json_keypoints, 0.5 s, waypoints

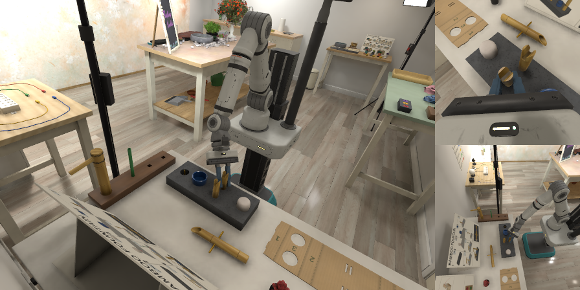R 573 150 68, 44 52 -73, 76 -65 0, 20. Base. Camera 1109 433 647, -70 -44 -56, -58 81 10
{"arm": {"points": [520.7, 86.9, 155.9, 558.0, 162.8, 68.4, 588.9, 136.8, 68.3]}, "base": [0.0, 0.0, 0.000]}

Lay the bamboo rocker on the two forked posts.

{"arm": {"points": [519.2, 85.1, 157.3, 550.9, 165.3, 69.6, 592.4, 130.2, 69.3]}, "base": [0.1, 0.0, 0.000]}
